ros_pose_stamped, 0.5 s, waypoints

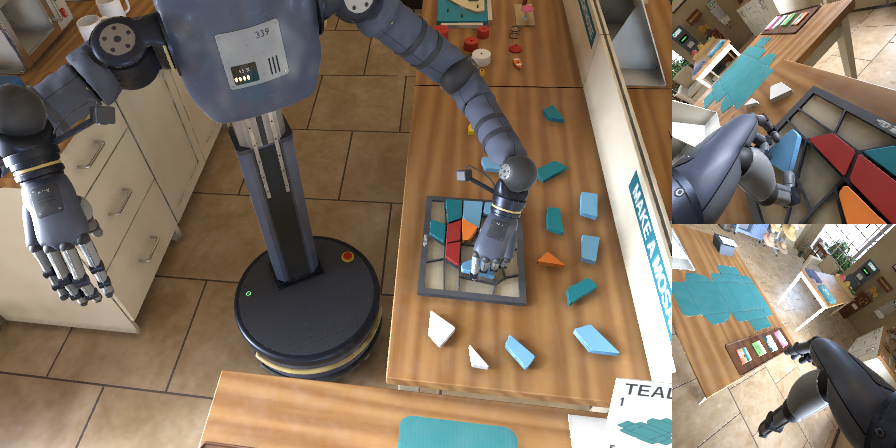R 482 -337 405, 0 0 -100, 100 0 0, 96, tips 15 -12 123, 21 106 124, 4 106 125, -13 107 122, -28 104 102. L 505 319 23, -3 -3 -100, -68 73 -1, 29, tips 16 -17 107, 16 -77 108, 6 -45 62, -10 -43 56, -22 -42 51. Base. Camera 1034 -128 978, -62 16 -76, 36 93 -9
right_pose: {position: {x: 0.4817, y: -0.3368, z: 0.4051}, orientation: {x: -0.707, y: -0.707, z: 0.000, w: 0.000}}
right_gripper: {position: 0.0960}
right_thumb: {thumb_x: 0.0150, thumb_y: -0.0120, thumb_z: 0.1231}
right_index: {index_x: 0.0211, index_y: 0.1056, index_z: 0.1242}
right_middle: {middle_x: 0.0040, middle_y: 0.1063, middle_z: 0.1253}
right_ring: {ring_x: -0.0125, ring_y: 0.1067, ring_z: 0.1216}
right_little: {little_x: -0.0282, little_y: 0.1044, little_z: 0.1022}
left_pose: {position: {x: 0.5053, y: 0.3187, z: 0.0233}, orientation: {x: 0.365, y: -0.931, z: 0.010, w: 0.018}}
left_gripper: {position: 0.0287}
left_thumb: {thumb_x: 0.0162, thumb_y: -0.0171, thumb_z: 0.1071}
left_index: {index_x: 0.0163, index_y: -0.0769, index_z: 0.1076}
left_middle: {middle_x: 0.0064, middle_y: -0.0447, middle_z: 0.0624}
left_ring: {ring_x: -0.0099, ring_y: -0.0426, ring_z: 0.0555}
left_little: {little_x: -0.0218, little_y: -0.0417, little_z: 0.0506}
base: {forward: 0.0000, left: 0.0000, turn_left: 0.000}

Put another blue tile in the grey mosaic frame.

right_pose: {position: {x: 0.4814, y: -0.3368, z: 0.4052}, orientation: {x: -0.707, y: -0.707, z: 0.000, w: 0.000}}
left_pose: {position: {x: 0.5044, y: 0.3202, z: 0.0117}, orientation: {x: 0.373, y: -0.927, z: 0.031, w: 0.010}}
left_gripper: {position: 0.0137}
left_thumb: {thumb_x: 0.0168, thumb_y: -0.0237, thumb_z: 0.1054}
left_index: {index_x: 0.0173, index_y: -0.0700, index_z: 0.1062}
left_middle: {middle_x: 0.0064, middle_y: -0.0439, middle_z: 0.0630}
left_ring: {ring_x: -0.0104, ring_y: -0.0421, ring_z: 0.0557}
left_little: {little_x: -0.0214, little_y: -0.0417, little_z: 0.0506}
base: {forward: 0.0002, left: 0.0001, turn_left: 0.000}
